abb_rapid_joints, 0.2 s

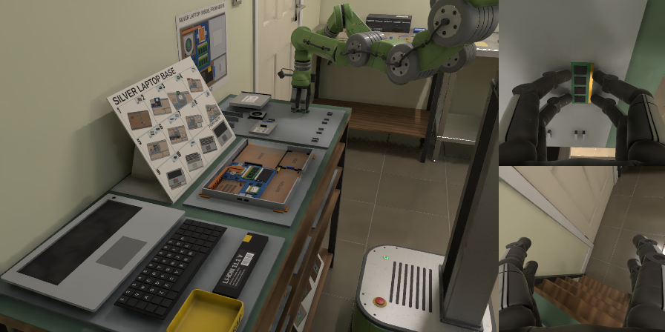R joints 23 -12 64 74 133 101 -73, 563 -476 959, 50 -50 -71, -86 -36 -35, 126, tips 18 -74 147, 18 74 147, -18 74 147, -18 -74 147. L joints -40 44 34 14 144 112 -86, 540 -183 823, 0 0 -100, 3 -100 0, 25, tips 18 21 146, 18 -21 147, -18 -21 147, -18 21 147. Torso joints 639. Base. Camera 183 1308 1392, 31 -82 -47, -94 -35 -1
T_ROB_R: MoveAbsJ [22.9,-12.4,64.4,74.3,133.2,100.7,-73.3], vmax, fine, tool0;
T_ROB_R: g_MoveTo 126.1;
T_ROB_R: Set_thumb [18.4,-73.9,146.7];
T_ROB_R: Set_index [18.4,73.7,146.7];
T_ROB_R: Set_middle [-18.4,73.7,146.7];
T_ROB_R: Set_ring [-18.4,-73.7,146.7];
T_ROB_L: MoveAbsJ [-39.5,43.8,33.7,14.3,143.6,112.0,-85.6], vmax, fine, tool0;
T_ROB_L: g_MoveTo 25.4;
T_ROB_L: Set_thumb [18.3,20.8,146.3];
T_ROB_L: Set_index [18.4,-20.6,146.9];
T_ROB_L: Set_middle [-18.4,-20.6,146.6];
T_ROB_L: Set_ring [-18.4,20.8,147.0];
Set_torso [639.3];
Set_base [0.0,0.0,0.0];

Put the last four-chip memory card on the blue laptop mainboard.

T_ROB_R: MoveAbsJ [22.9,-12.3,64.4,74.2,133.2,100.7,-73.3], vmax, fine, tool0;
T_ROB_R: Set_thumb [18.4,-73.8,146.7];
T_ROB_R: Set_index [18.4,73.6,146.7];
T_ROB_R: Set_middle [-18.4,73.6,146.7];
T_ROB_R: Set_ring [-18.4,-73.6,146.7];
T_ROB_L: MoveAbsJ [-39.4,43.5,33.7,14.4,143.8,111.7,-85.5], vmax, fine, tool0;
T_ROB_L: Set_thumb [18.3,21.2,146.8];
T_ROB_L: Set_index [18.4,-21.3,147.1];
T_ROB_L: Set_middle [-18.4,-21.3,146.5];
T_ROB_L: Set_ring [-18.4,21.3,147.0];
Set_base [-0.1,0.1,0.0];
